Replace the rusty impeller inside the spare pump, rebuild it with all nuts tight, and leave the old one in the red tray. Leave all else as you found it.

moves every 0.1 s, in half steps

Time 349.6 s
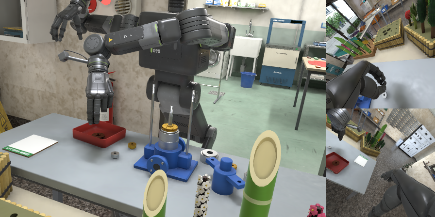C519 R408534559500600500451500413096t515488623i521606624m504606625r487607622l472604602e397521646 L457578453500600500475500597009t515466624i524441626m506443625r490458556l478458551e527511474

L504384498500490500500e504440509
L510384498500486500500
L520386500500484500500
L539394498500484500500
L559404496500482500500
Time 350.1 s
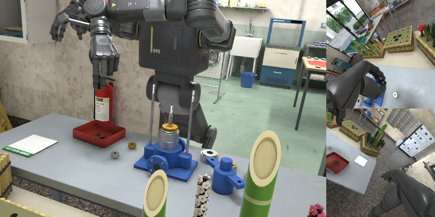C519 R408534559500600500451500413096t515488623i521606624m504606625r487607622l472604602e397522646 L462551452500600500464500593009t515466624i524441626m506443625r490457556l478458551e531497476

L580420493500482500500e559440500
L597442492502482499500e573434503
L609462493502482499500e584434507
L615480493502484499500e592456501
L619492491499484498500e597476496
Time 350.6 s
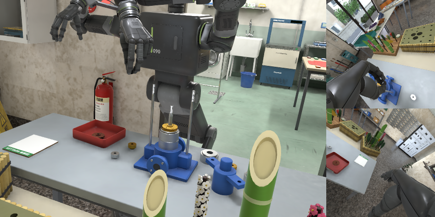C519 R408534559500600500451500413096t515488623i521606624m504606625r487607622l472604602e397522646 L486541451500600500450500587009t515466624i524441626m506443625r490457556l478458551e550483476

L618498489499486498500e598492494
L616502490500486500500e599502496
L614504491502486499500e598508500
L598524494502488499500e581516499
L566556495t503486496i498510497m500505498
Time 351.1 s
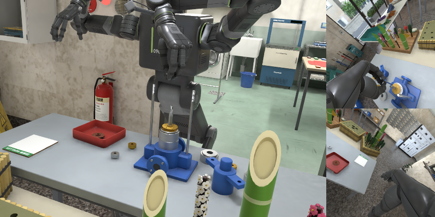C519 R408534559500600500451500413096t515488623i521606624m504606625r487607622l472604602e397522646 L512543449499600500441500581009t515466624i524441626m506443625r490457556l478458551e574484475

L531572497500496500500
L510564498
L502538499
L500516500
hold
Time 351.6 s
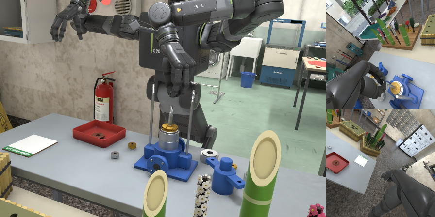C519 R408534559500600500451500413096t515488623i521606624m504606625r487607622l472604602e397522646 L515555449500600500440500580009t515466624i524441626m506443625r490457556l478458551e576489473

L502498499
hold
L502502499
L500514500
L501528502
L501532502
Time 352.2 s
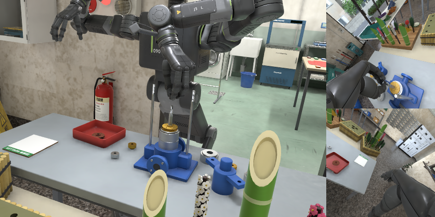C519 R408534559500600500451500413096t515488623i521606624m504606625r487607622l472604602e397522646 L514557449500600500440500580009t515466624i524441626m506443625r490457556l478458551e576491472

L503528501
L502520499
L502516499500500500500
L500518500e493500499
L500522500
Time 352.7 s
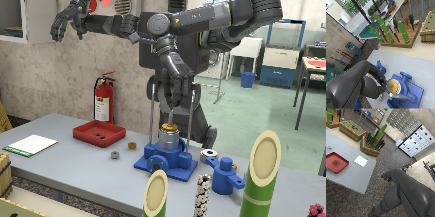C519 R408534559500600500451500413096t515488623i521606624m504606625r487607622l472604602e397522646 L514563449500600500440500580009t515466624i524441626m506443625r490457556l478458551e575493471

L502528499
L502534499
L502536499
L502536499
L502532499
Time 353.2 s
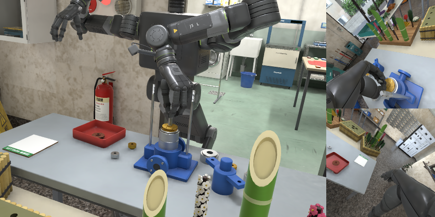C519 R408534559500600500451500413096t515488623i521606624m504606625r487607622l472604602e397522646 L514571449500600500440500580009t515466624i524441626m506443625r490457556l478458551e573496469

L502530499
L502524499
L502518499t501486496i498511496
hold
hold
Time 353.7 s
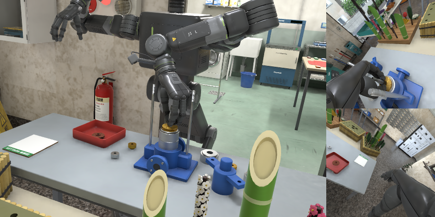C519 R408534559500600500451500413096t515488623i521606624m504606625r487607622l472604602e397522646 L515577449500600500440500580009t515466624i524442626m506443625r490457556l478458551e572499468

hold
hold
Lt501493498i499505498m500502499
Lt501500500i500500501m500501500
Lt500501500i500499500m500499500
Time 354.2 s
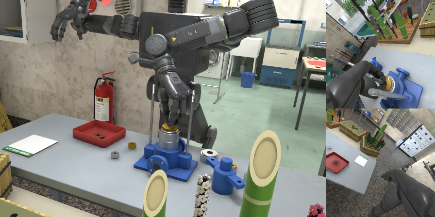C519 R408534559500600500451500413096t515488623i521606624m504606625r487607622l472604602e397522646 L515576449500600500440500580011t515467625i525441627m506442625r490457556l478458551e572499468

Lt500502500i500498500m500498500
Lt500502500i500498499m500497500
Lt500502500i500497500m500497500
Lt500507500i499491500m500491500r500501504l500502503
Lt500512500i499487500m500487500l500501503
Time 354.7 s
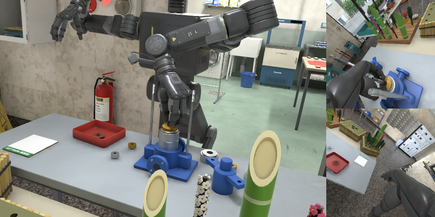C519 R408534559500600500451500413096t515488623i521606624m504606625r487607622l472604602e397522646 L515577449500600500440500580022t515472625i524434626m506435625r490458558l478459552e572499468

Lt500516500i499484499m500483500r500502507l501502506
Lt500518499i500483499m500482500l500500504
Lt500517499i500484499m500483500r500500503l500500503
Lt500511500i500489500r500500502l500500502
Lr500500502
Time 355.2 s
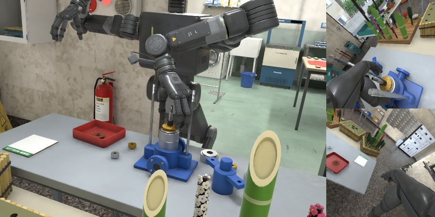C519 R408534559500600500451500413096t515488623i521606624m504606625r487607622l472604602e397522646 L515577449500600500440500580067t514494624i524413625m506412625r490459563l478460557e572499468

hold
Lr500500502l500500501
Lr500501501
L500490500
L500472500l501501501
L502442499e509468511
L502414499e514454518
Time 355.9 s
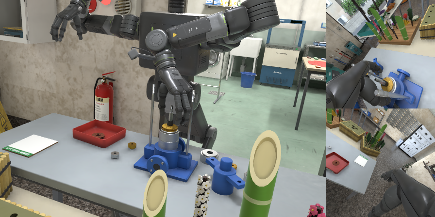C519 R408534559500600500451500413096t515488623i521606624m504606625r487607622l472604602e397522646 L514572449500600500440500580070t514496625i524411625m506411625r490460566l479461559e573497469

L502396499
L503386501
L512388497
L527396492500502500500
L556424484502506499500e561480525
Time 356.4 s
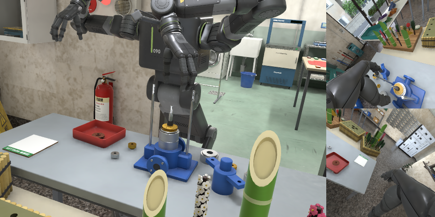C519 R408534559500600500451500413096t515488623i521606624m504606625r487607622l472604602e397522646 L516546448500600500440500580070t514496625i524411625m506411625r490460566l479461560e579486475

L586458477500508500500e591500528
L608488472500510500500e610522530
L616498470500512500500
L615500469500512500500
L613500469500510500500
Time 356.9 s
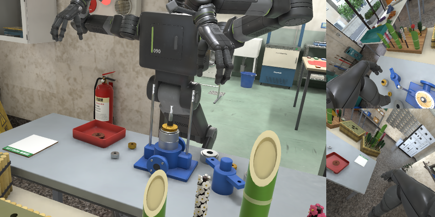C519 R408534559500600500451500413096t515488623i521606624m504606625r487607622l472604602e397522646 L541540442499600500448500585070t514496625i524411625m506411625r490460566l479461560e605492482

L612504470499510498500
L610510471499512498500
L608524472499512498500
L602542473500514500500
L585564475500514500500
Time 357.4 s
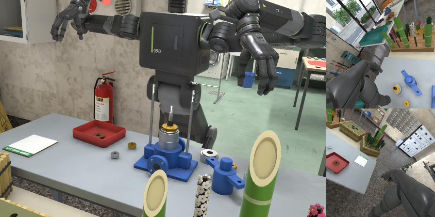C519 R408534559500600500451500413096t515488623i521606624m504606625r487607622l472604602e397522646 L565543436500600500455500589070t514496625i524411625m506411625r490460566l479461560e625510495

L568586481500514500500
L544600487499514498500
L525608493499512498500
L509612496499512498500
L504616498500508500500
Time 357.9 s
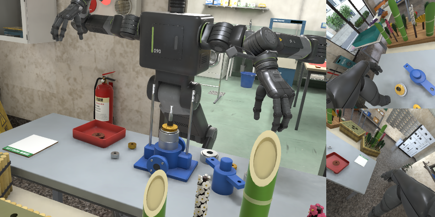C519 R408534559500600500451500413096t515488623i521606624m504606625r487607622l472604602e397522646 L578569432500600500467500594070t514496625i524411625m506411625r490460566l479461560e633523504

L499612498500506500500
L499610498
L497592499
L498568501
L497540499
